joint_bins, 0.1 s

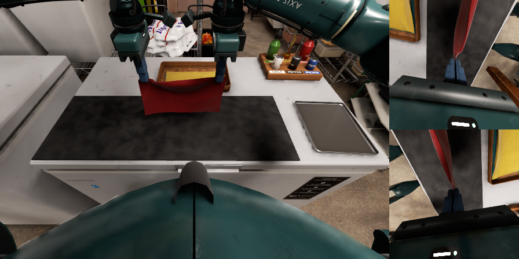R joints 93 20 -80 82 -88 102 153, 500 -68 1017, 0 0 -100, 100 -2 0, 2. L joints 112 30 -108 88 -70 85 143, 501 138 1017, 0 0 -100, -100 1 0, 2. Torso joints 367. Base. Head 0 52. Camera 104 0 1288, 61 0 -79, 0 -100 0

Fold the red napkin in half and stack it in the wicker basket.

129 128 128 127 125 126 126 0 128 127 128 126 126 126 128 0 128 128 128 128 128 128
